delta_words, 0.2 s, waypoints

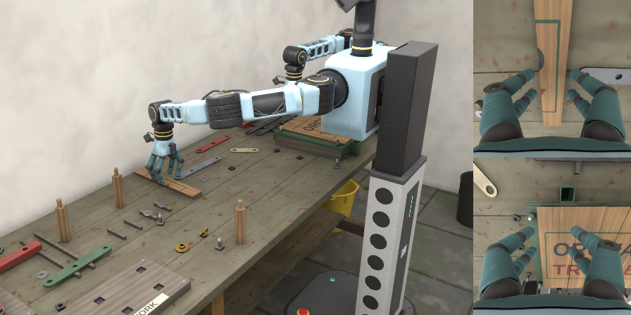R 206 647 1777, 0 100 0, 59 0 81, 53, tips 19 -34 131, 19 35 131, -19 34 131, -19 -33 131. L -242 736 1437, -2 100 -2, 64 3 77, 51, tips 19 34 131, 19 -34 131, -19 -33 131, -19 34 131. Base. Camera 1593, -1 42 91, 100 1 0

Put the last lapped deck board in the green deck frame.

R right 0 close 1i500499499m500500500r500500500 L right 1 down 18 tipaway 0 open 1t500500500i500500500m500500500r500500500 B500500500
